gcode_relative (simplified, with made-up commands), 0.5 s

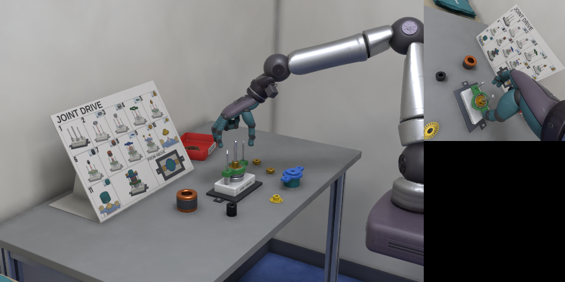R 556 75 148, 0 0 -100, 82 57 0, 69, tips 15 4 125, 24 89 125, 6 89 125, -10 40 63, -22 40 57. Base. Camera -253 1469 749, 50 -79 -35, -84 -54 0

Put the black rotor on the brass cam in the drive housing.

G91 G1 X-30.3 Y56.3 Z11.9 A0.1 B-0.1 C6.1 S70.0
M100 (ring) 0.1 -0.6 2.2
M100 (little) 0.4 -0.6 1.0
